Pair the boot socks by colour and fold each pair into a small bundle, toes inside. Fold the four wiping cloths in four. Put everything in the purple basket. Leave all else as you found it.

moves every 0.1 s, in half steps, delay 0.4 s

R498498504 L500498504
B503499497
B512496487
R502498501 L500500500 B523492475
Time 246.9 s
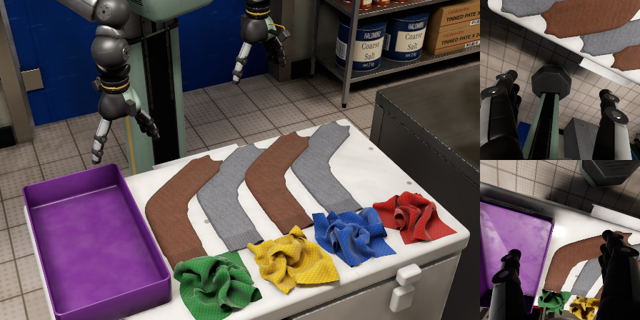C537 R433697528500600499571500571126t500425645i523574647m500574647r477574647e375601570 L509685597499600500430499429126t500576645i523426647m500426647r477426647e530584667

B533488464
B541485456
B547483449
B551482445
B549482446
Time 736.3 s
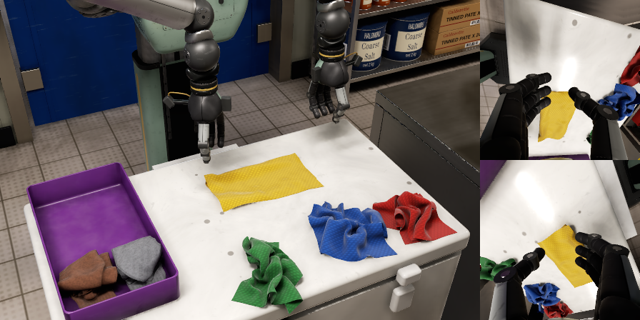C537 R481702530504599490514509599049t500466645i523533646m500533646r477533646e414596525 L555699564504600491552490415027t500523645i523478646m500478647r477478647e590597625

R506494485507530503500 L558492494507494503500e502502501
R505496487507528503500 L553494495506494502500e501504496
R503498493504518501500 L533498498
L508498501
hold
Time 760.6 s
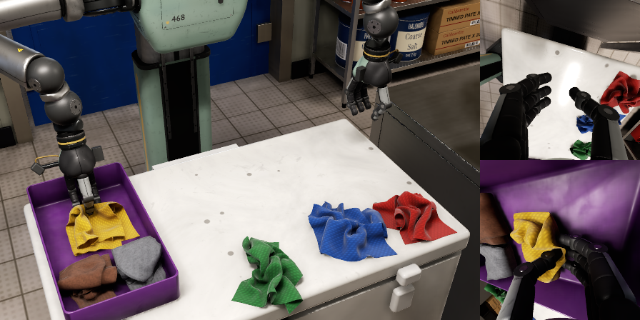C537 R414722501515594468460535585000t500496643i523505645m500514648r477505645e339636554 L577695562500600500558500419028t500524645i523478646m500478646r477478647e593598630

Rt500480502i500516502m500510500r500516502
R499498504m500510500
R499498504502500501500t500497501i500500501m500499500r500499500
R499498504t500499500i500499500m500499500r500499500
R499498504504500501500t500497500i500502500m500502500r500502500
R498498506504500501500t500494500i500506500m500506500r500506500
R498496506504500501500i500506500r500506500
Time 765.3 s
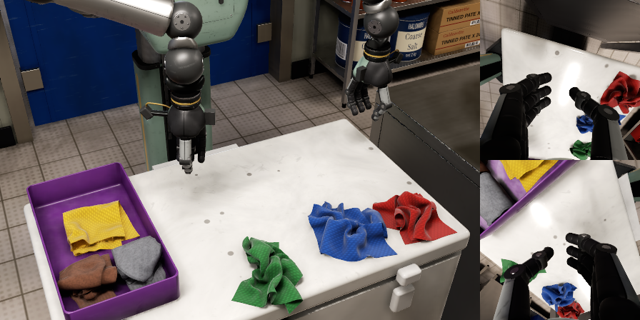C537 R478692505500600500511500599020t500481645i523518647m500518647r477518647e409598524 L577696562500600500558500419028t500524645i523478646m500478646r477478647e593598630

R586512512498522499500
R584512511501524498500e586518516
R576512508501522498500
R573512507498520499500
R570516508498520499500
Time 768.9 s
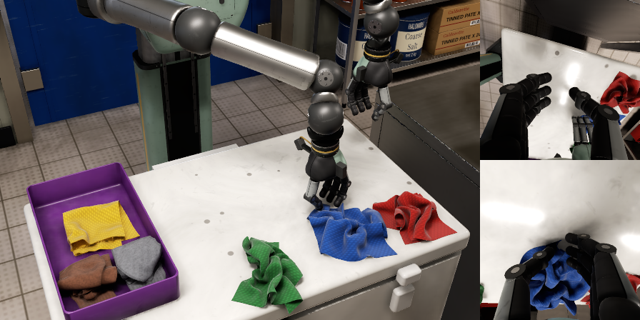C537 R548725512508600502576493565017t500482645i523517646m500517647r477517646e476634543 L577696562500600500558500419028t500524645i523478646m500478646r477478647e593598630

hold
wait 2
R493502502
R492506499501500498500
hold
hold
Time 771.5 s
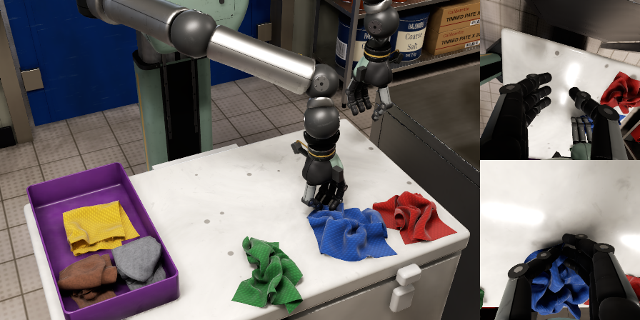C537 R546727511509600502576492565003t500491641i523512645m500511645r477512645e474635541 L577696562500600500558500419028t500524645i523478646m500478646r477478647e593598630

Rt500503499i500498500r500498500
Rm500496499
R495504502
Rt500503499r500499500
Ri500499500
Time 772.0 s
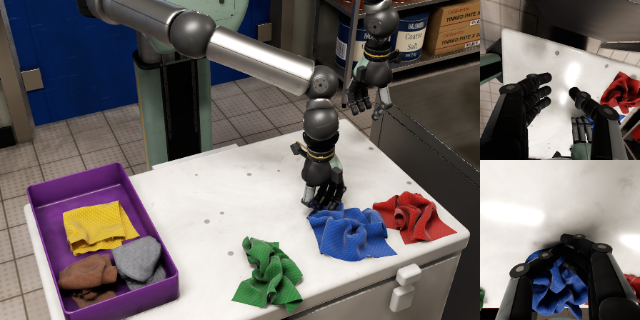C537 R546727510509600502576492565000t500493641i523510644m500511645r477510645e474635541 L577696562500600500558500419028t500524645i523478646m500478646r477478647e593598630

Rr500499500
Rm500496499
hold
R495496502t500503499
R493490502
R495486502i500499500m500495499
R494482504
R493478506497498501500t500504499r500499500
R491478507497496501500
R487478512497492501500i500499500
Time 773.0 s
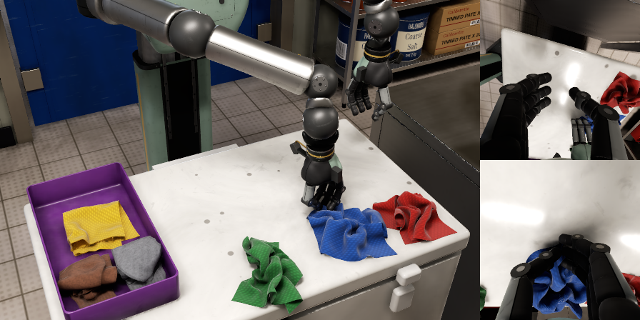C537 R546726510509600502576492564000t500493642i523508644m500510646r477507645e473634540 L577696562500600500558500419028t500524645i523478646m500478646r477478647e593598630

R483478517499490502500m500494498r500499500
R481478521499488502500t500505498
R476480523497486501500i500499500r500499500
R475480527499482502500
R474482524499478502500r500499500
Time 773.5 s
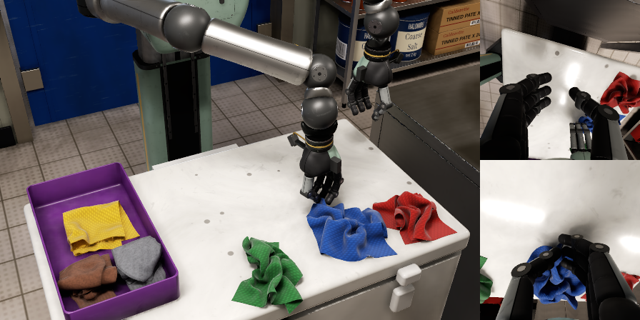C537 R544721512508600501573494568000t500493642i523507644m500510646r477507645e471630538 L577696562500600500558500419028t500524645i523478646m500478646r477478647e593598630

R472486523499474504500
R470486523499472504500
R467486524500470504500
R467486524500472504500
R465488523499472504500
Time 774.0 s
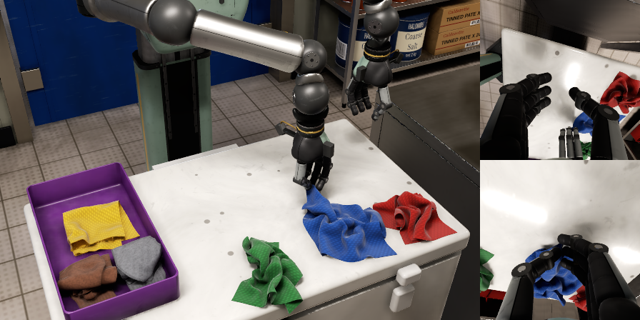C537 R539716518506600500561496579000t500494642i523506644m500510646r477506645e465624534 L577696562500600500558500419028t500524645i523478646m500478646r477478647e593598630

R463490524499472504500
R462492522499472504500
R462494522499474504500
R460496519499476502500e477478493
R459494518497478501500e473478492
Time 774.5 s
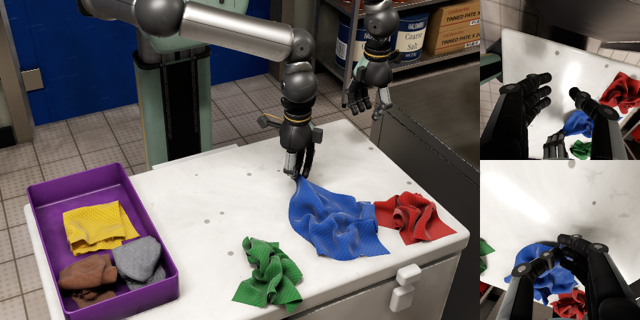C537 R529713524501600500535500593000t500494642i523506644m500510646r477505645e458617530 L577696562500600500558500419028t500524645i523478646m500478646r477478647e593598630

R457494518496478500500
R457496518496478499500
R456498515498478499500
R452498514497478501500
R450496513496478500500
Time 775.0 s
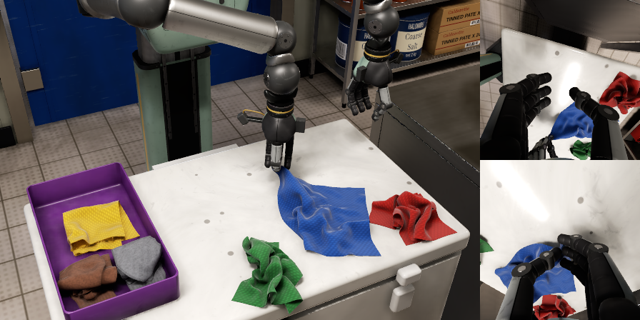C537 R520712529500600498515502599000t500494642i523506644m500510646r477505645e452613528 L577696562500600500558500419028t500524645i523478646m500478646r477478647e593598630

R447496514496480499500
R446496511498480499500
R444498511497478501500
R444498511496478500500
R445498509496478499500
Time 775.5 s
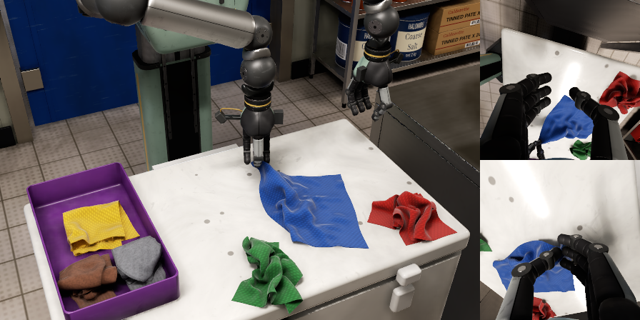C537 R508712533501600494495506600000t500494642i523506644m500510646r477505645e442609525 L577696562500600500558500419028t500524645i523478646m500478646r477478647e593598630

R443498508498478499500
R441498507497478501500i500499500e455488495
R453498505497484501500e465490497
R476498506498492499500m500493498e481494499
R495498502t500505498
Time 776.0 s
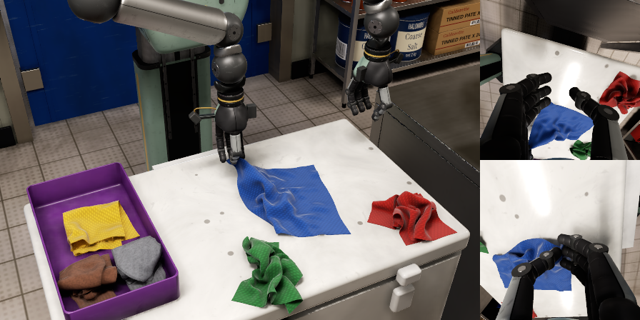C537 R494711535503600491474509596000t500494642i523506644m500511646r477505645e430607522 L577696562500600500558500419028t500524645i523478646m500478646r477478647e593598630

hold
Rr500499500
hold
hold
R499500502
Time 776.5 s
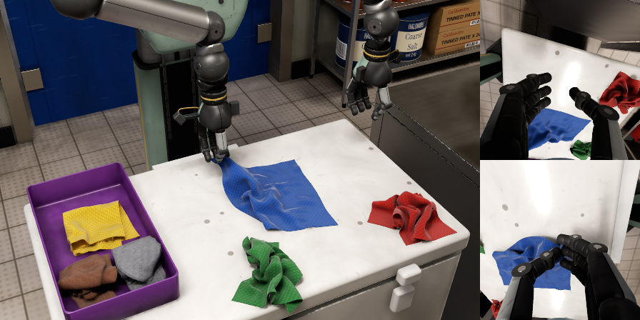C537 R486711536504599490465511593000t500494643i523505644m500510647r477505645e422605521 L577696562500600500558500419028t500524645i523478646m500478646r477478647e593598630

R500500500
Rt500506498
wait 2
Ri500499500m500492497r500499500 L458512497500506500500
L419526492500512500500t500496499i500502500m500502500r500502500
Rt500506497 L405532491501514498500t500499500i500501500m500501500
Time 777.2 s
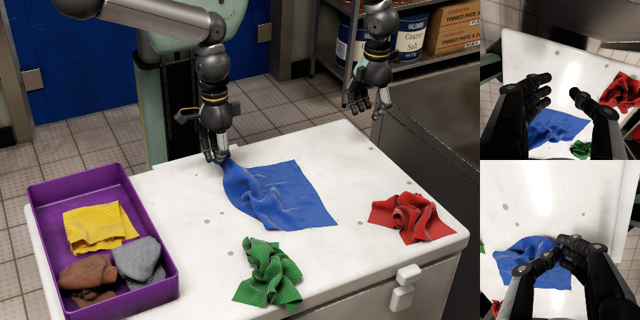C537 R487711536504599490465511593000t500494643i523505644m500511647r477505645e422605521 L577696562500600500558500419028t500524645i523478646m500478646r477478647e593598630

L410530489500514500500t500498500r500501500e487522444
Rm500491497 L418528490500514500500t500495499i500502499m500502499r500503499e487528444
L424530490500514500500t500499500i500500501m500501500r500501500e481518443
L433530491499514502500t500497499i500502500m500502500r500503500e475510448
L436530488499514502500t500501500i500500501m500500501r500500501
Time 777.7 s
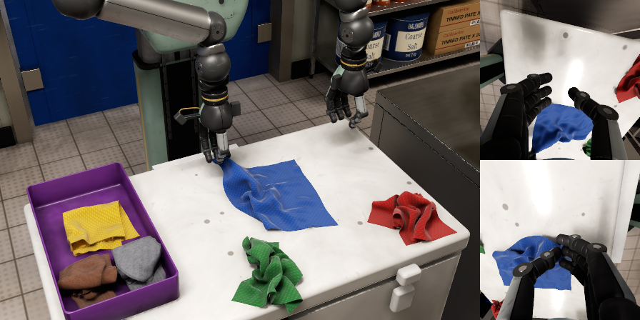C537 R487711536504599490465511593000t500494643i523504644m500511647r477504645e422605521 L562701560501600500551500414026t500522645i523479646m500479646r477480647e591599623

L444528485500512500500t500501501i500501500
L451528483500512500500r500499500
L453528482
L457530483500504500500m500501500
L463528486500504500500
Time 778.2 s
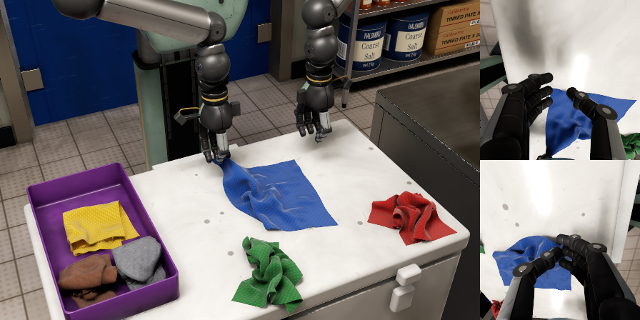C537 R487711536504599490465511593000t500494643i523504644m500511647r477504645e423605521 L543710557500600500540500408022t500520644i523480647m500480647r477481647e585603609

L468526488497504501500
L479524492497504501500
L490524498
L497520501
L499518502
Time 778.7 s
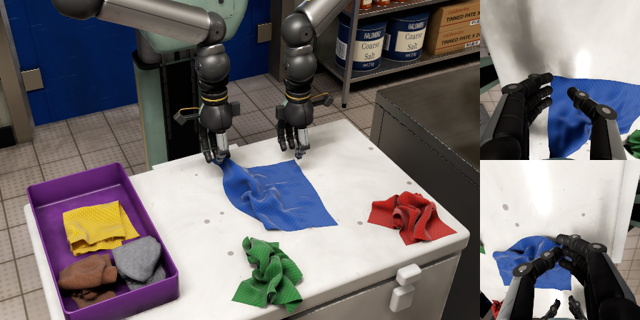C537 R486711536504599490465511593000t500494643i523504644m500511647r477504645e423605521 L532718552501600501534501406023t500521645i523480647m500481647r477481647e578608597

L499516502
L499512502
L499506502
L499502502
hold
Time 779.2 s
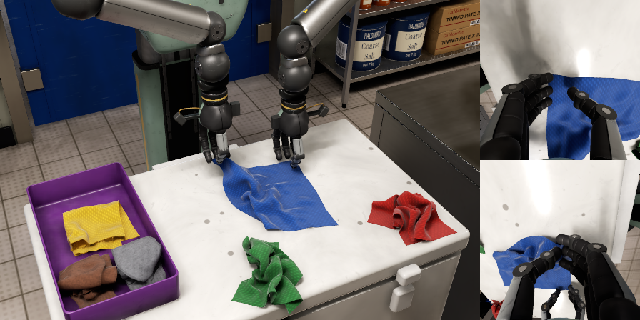C537 R487711536504599490465511593000t500494643i523504644m500511647r477504645e422605521 L530724551500600500533500406023t500521645i523480647m500481647r477481647e576612593

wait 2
L499500502
L499502502
L499504502
hold
L499502502
L499502502t500498500i500502500m500502500r500502500
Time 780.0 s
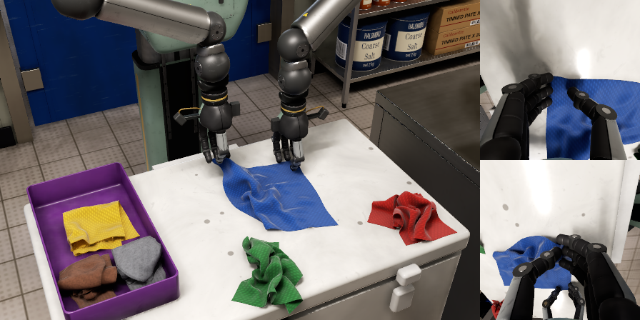C537 R486711536504599490465511593000t500494643i523504644m500511647r477504645e422605521 L530725551500600500533500406023t500521645i523480647m500481647r477481647e577614593

L499504504t500496498i500502499m500502499r500502499
L498504506t500492498i500504499m500504499r500504499
L498504506t500489496i500506498m500506498r500506498
L498502506
L498502506t500493497i500504499m500504499
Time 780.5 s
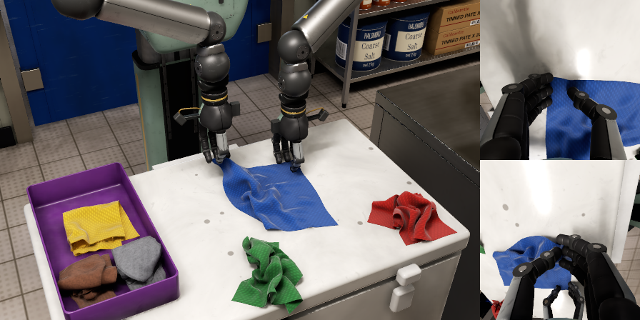C537 R486711536504599490465511593000t500494643i523504644m500511647r477504645e422605521 L530726551500600500533500406022t500521645i523480647m500481647r477481647e576614592

L498500506i500503500m500503500r500502500
L498500506r500502500
L498502506t500498500
L498502506t500498500i500501500m500501500
L498502506i500501500m500501500r500501500
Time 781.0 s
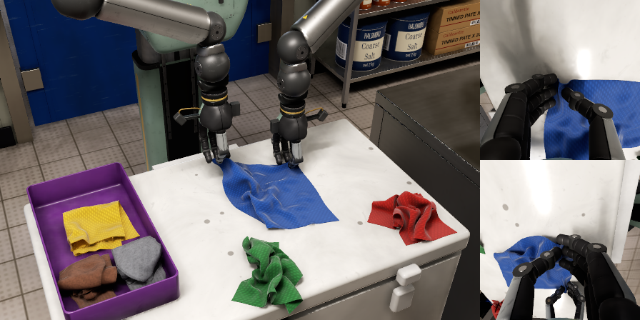C537 R487711536504599490465511593000t500494643i523504644m500511647r477504645e422605521 L530727552500600500533500406005t500510642i523487645m500487645r477487644e577615592

L498502506t500498500i500501500m500501500
L498502506t500497500r500501501
Lm500501500
Li500501500
Lt500497499m500502500r500501500
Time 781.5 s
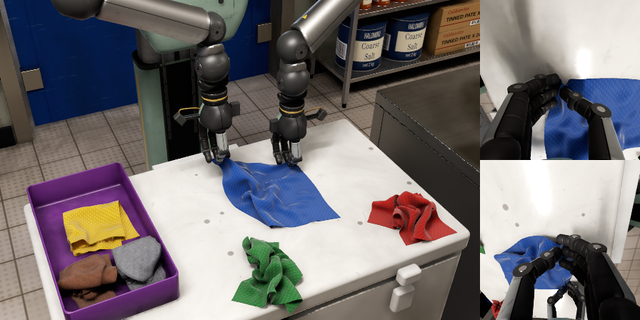C537 R486711536504599490465511593000t500494643i523504644m500511647r477504645e422605521 L529727553500600500533500406000t500508641i523490645m500490644r477490644e577615593

Lm500503500
Lt500497499i500501500
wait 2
L499494502t500496499i500501500
L501490503
L499486502m500504499r500501500
L499484504i500501500
L499482504t500496498m500505499
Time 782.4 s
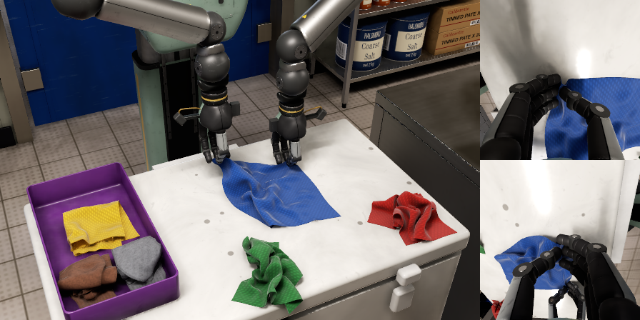C537 R486711536504599490465511593000t500494643i523504644m500511647r477504645e422605521 L529727553500600500533500406000t500508642i523492644m500490645r477492644e577615593

L499484502r500501500
L500490500i500501500
Lt500495498
Lr500501500
hold
